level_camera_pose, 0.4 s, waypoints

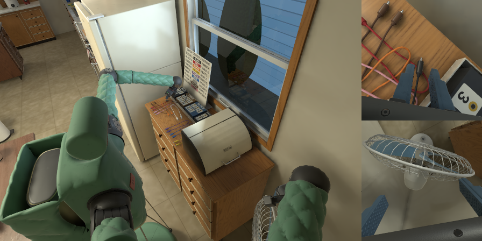R 271 713 282, 0 100 0, -29 0 96, 110. L -210 1087 1467, -44 86 26, 51 0 86, 24. Base. Camera 1142, -6 68 73, 100 9 0
R568678320500600500471500596110 L447772617456586526551500586024 B500500500

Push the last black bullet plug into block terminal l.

L445781618458587525550500586024
